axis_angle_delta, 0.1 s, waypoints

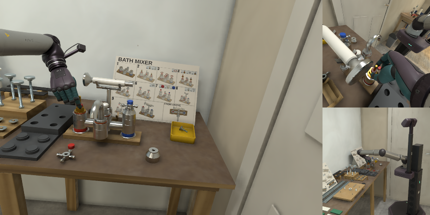R 585 165 127, 21 -30 -93, -75 -66 4, 6, tips 15 31 124, 15 61 125, 6 44 70, -10 40 61, -21 40 55. Base. Camera 35 -284 407, 90 23 -36, 29 -95 12

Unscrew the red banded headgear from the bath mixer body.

position: 0.0 -0.3 -0.1; rotation: 0.00 0.00 1.00 28.0; gripper: 0.0; thumb: 0.0 0.7 -0.2; index: 0.1 -0.8 -0.2; middle: 0.0 0.0 -0.4; ring: 0.0 0.0 -0.3; little: 0.0 0.0 -0.3
base: 0.0 -0.1 0.0
